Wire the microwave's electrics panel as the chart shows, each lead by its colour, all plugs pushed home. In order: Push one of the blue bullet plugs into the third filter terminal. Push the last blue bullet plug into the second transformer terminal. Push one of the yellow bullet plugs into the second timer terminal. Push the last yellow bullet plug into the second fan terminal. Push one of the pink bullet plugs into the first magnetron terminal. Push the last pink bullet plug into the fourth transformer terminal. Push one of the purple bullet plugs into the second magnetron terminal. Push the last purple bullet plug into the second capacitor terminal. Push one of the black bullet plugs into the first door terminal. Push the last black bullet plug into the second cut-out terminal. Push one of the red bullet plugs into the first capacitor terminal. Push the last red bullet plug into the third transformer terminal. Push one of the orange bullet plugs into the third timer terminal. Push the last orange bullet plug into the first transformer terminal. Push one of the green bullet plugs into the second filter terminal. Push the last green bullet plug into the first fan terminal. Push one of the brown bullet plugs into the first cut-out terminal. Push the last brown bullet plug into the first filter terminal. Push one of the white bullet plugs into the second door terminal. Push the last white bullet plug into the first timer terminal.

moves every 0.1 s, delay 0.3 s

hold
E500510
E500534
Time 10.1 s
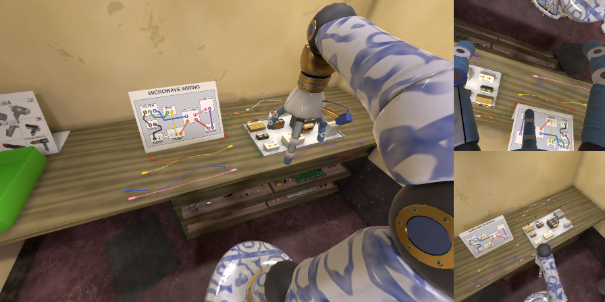C545 R545578342500600500401500488142t500418647i571541647m429541647e546533263 E493544

E500563
E500580
E500575
E500550
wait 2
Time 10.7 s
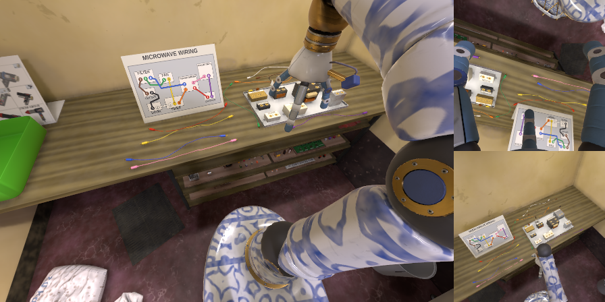C556 R545574345500600500401500488142t500418647i571541647m429541647e546529265 E493556

hold
hold
hold
hold
hold
B504496502
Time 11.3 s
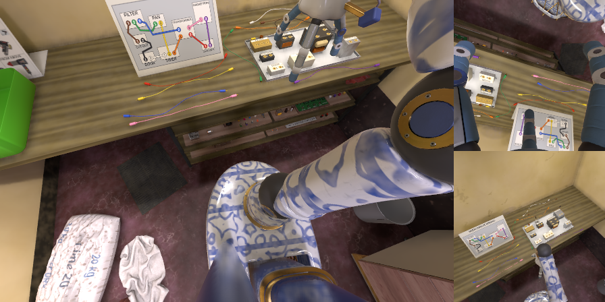C566 R545571348500600500401500488142t500418647i571541647m429541647e546526269 E493566

B512489505
B520481509
B527474512
B533468515
B539463516
B544458519
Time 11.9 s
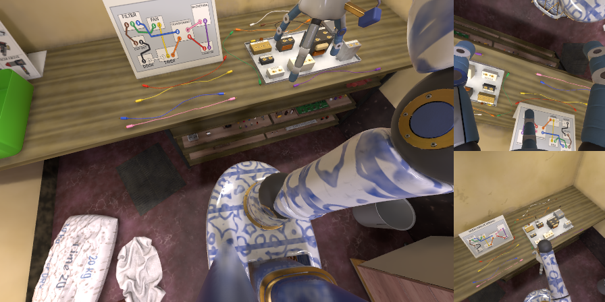C566 R545571348500600500401500488142t500418647i571541647m429541647e545526267 E493566

B546456520
B548455521
B549455521
B548455521
B546457520
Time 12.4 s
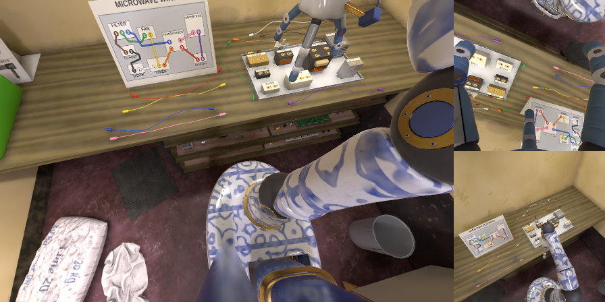C566 R545571348500600500401500488142t500418647i571541647m429541647e543526266 E493566

B541461518
B536465516
B531471513
B524477510
B517484507
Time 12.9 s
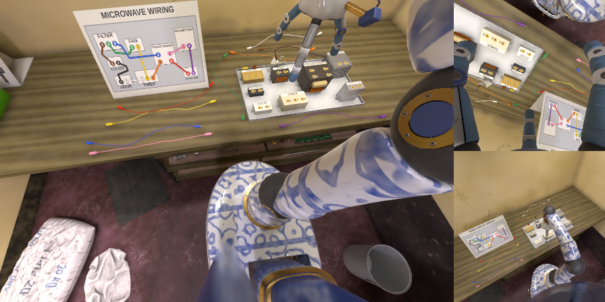C566 R545571348500600500401500488142t500418647i571541647m429541647e544526266 E493566

B508492504
hold
hold
hold
hold
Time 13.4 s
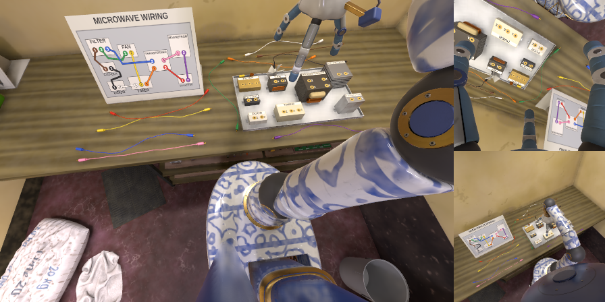C566 R545571348500600500401500488142t500418647i571541647m429541647e545526268 E493566

hold
R499501500
R492506499t500506500i495497500m505497500
R483513497500499500500t500512500i490494500m510494500
R471522495t500511500i490494500m510494500
R462529494500499501500t500509499i491495499m509495499
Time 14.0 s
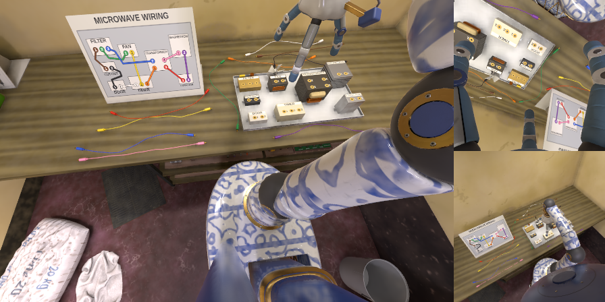C566 R545571348500600500401500488142t500418647i571541647m429541647e545526269 E493566

R455533493500498502500t500506500i491495500m509495500
R452536492t500505500i490495500m510495500
R451537492499498501500t500506500i490494500m510494500
R450538492499498501500t500507500i490494500m510494500
R450538493500498502500t500508500i490494500m510494500
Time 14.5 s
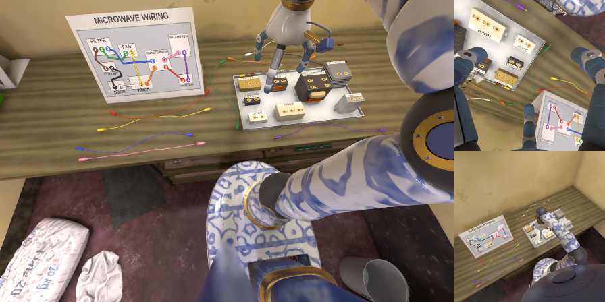C566 R529584345499600500401499485115t500434647i556532647m444532647e547526266 E493566

R451537493500498502500t500508500i490494500m510494500
R452536492500498502500t500508500i490494500m510494500
R450537492500498502500t500508500i490494500m510494500
R450537493500498502500t500508500i489494500m511494500
R451538493t500511500i489494500m511494500
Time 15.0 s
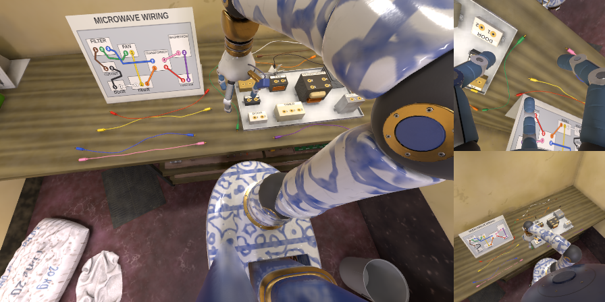C566 R503603341498600499402498482084t500444647i541524647m459524647e540525271 E493566

R451537493500498501500t500512500i489494500m511494500
R451537493t500512500i495497500m505497500
R454536493500498502500t500512500i495497500m505497500
R460534494t500513500m504498500
R473528496t500503499i495497498m505497498e472509508
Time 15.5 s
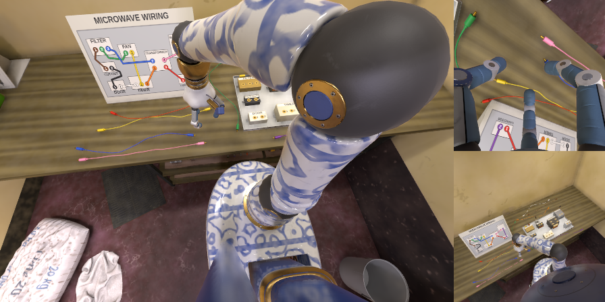C566 R477623337498600499402497479050t500460647i525515647m475515647e524526280 E493566

R485521499t500509496i485491493m515491493
R494511500501499501500t500504500i499500500m500499500
R499504500t500506499i495497498m505497498
Rt500510496i491495495m509495495
Rt500499501i505503502m495503502
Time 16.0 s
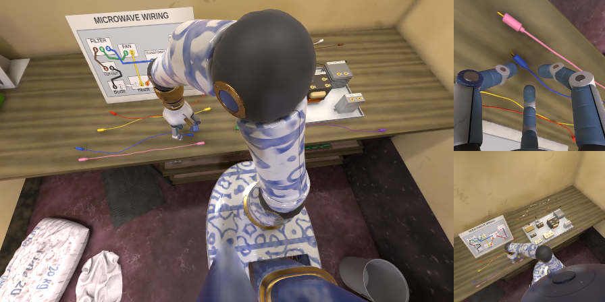C566 R460639334497600499403496477026t500474645i516509645m484509645e507531286 E493566

Rt500484503i505503504m495503504
Rt500481503
Rt500484501
hold
hold
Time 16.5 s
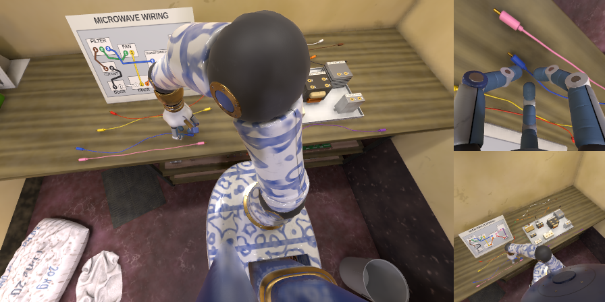C566 R459640334496600499403496476023t500476646i515509645m485508645e507531286 E493566

hold
hold
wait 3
R500501501500505500500
R500503502500511500500
R500504503500516500500
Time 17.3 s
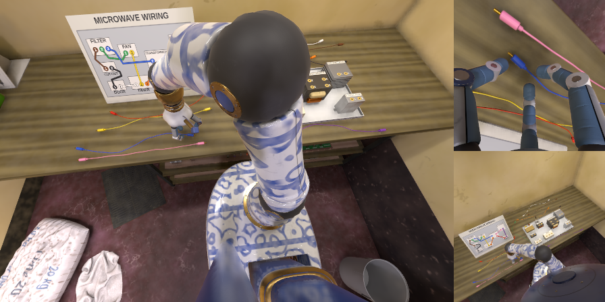C566 R459640334496600499403496476036t500460647i516510647m484509647e507531286 E493566

R500505503500518500500
R501505503500517500500
R501506502500514500500
R500510501500508500500
R500514501500504500500
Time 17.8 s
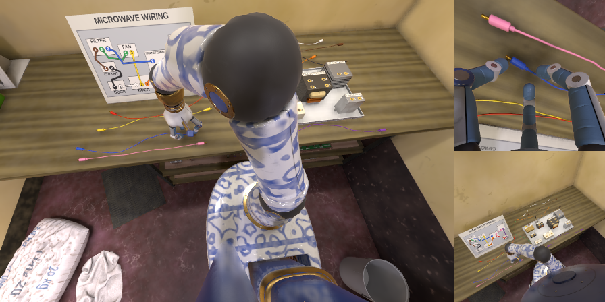C566 R459642336496600500400496500036t500460647i516510647m484509647e505532286 E493566

R500510500
R500504500t500501500
hold
Rt500501500
Ri493496500m507496500
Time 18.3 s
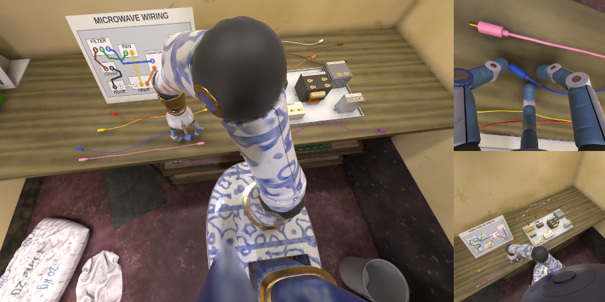C566 R459647336496600501401496511036t500460646i516510647m484509647e502533288 E493566

Rt500502501
Ri493496500m507496500
Ri495497500m505497500
Rt500501501
Rt500500501
hold
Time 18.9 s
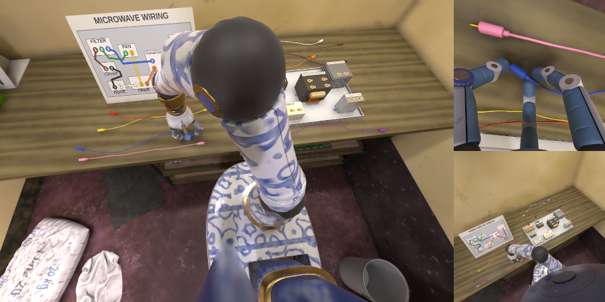C566 R460646336497600501401497511025t500462647i510506647m490505647e502533288 E493566

Rt500499500
hold
Rt500499499
Rt500500499
Rt500501499
Rt500502500i499499499m501500499
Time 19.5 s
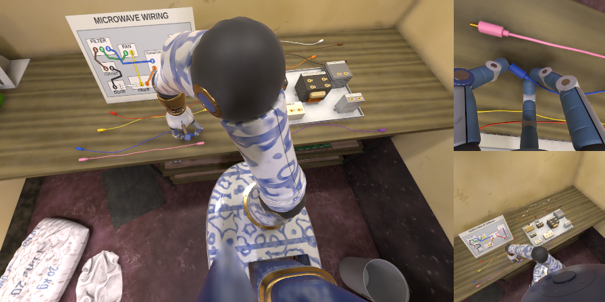C566 R459646336497600501401497511022t500460647i508505647m492504647e502533288 E493566

Rt500503501i498499498
R499501500499500496500t500503502m502500498
R498501500499500490500t500504503i499500500m501500500
R496501500498499483500t500503502
R496500500497499477500t500502501
R495501501497500473500t500499499i500499500e453529503
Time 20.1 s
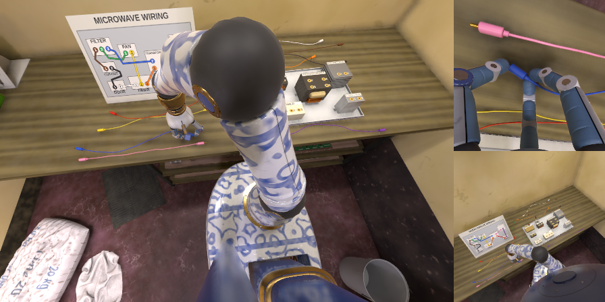C566 R459647336499600500401499511020t500462646i507504646m493504646e501534288 E493566

R495501501497500471500t500497499
R496501500497500471500t500497499m500501500
R497502500497500471500t500498499
R497502500497499475500i500501500
R498502500498499481500m500501500
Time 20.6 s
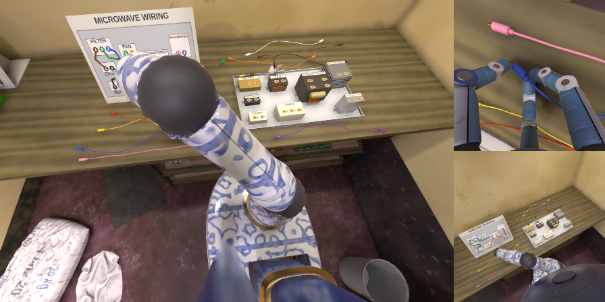C566 R459646337539592496408539510019t500463648i507503647m493504647e482546290 E493566

R500501500499500490500m499501500
Ri499501500
Rm499501501
hold
hold
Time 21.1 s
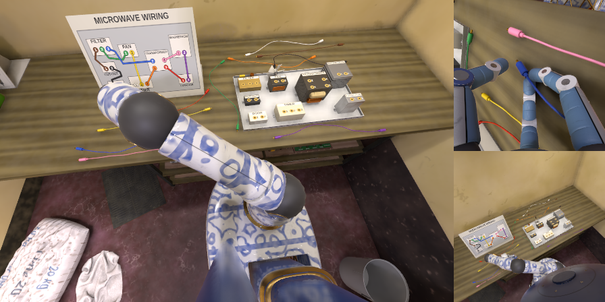C566 R458647336570571493429570508021t500461647i507504647m493504646e467563293 E493566

R500500500t500503500i497499500m502499500
Rt500505500i495497500m504497500
Rt500505500m505497500
Rt500505500i494497499m506497499
Rt500505500m507498499
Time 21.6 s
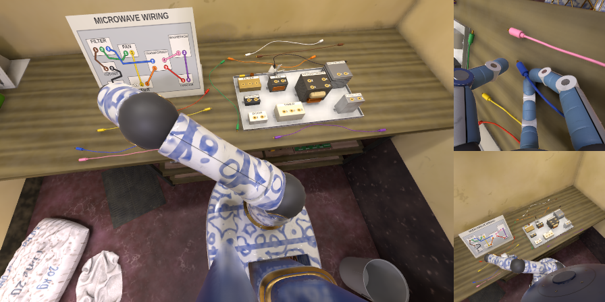C566 R458646336570571492429570508021t500461647i507504647m493504647e467563293 E493566

Rt500505500
Rt500505500i495499498
Rt500505500m505499498
Rt500505500
Rt500505500
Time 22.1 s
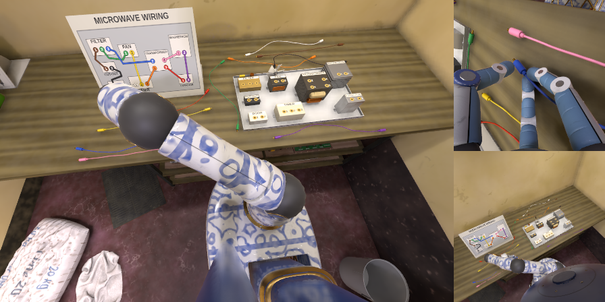C566 R458646336570571492429570508012t500470647i506501649m494501649e467563293 E493566

Rt500505500
Rt500505500
Rt500505500
Rt500505500
Rt500505500
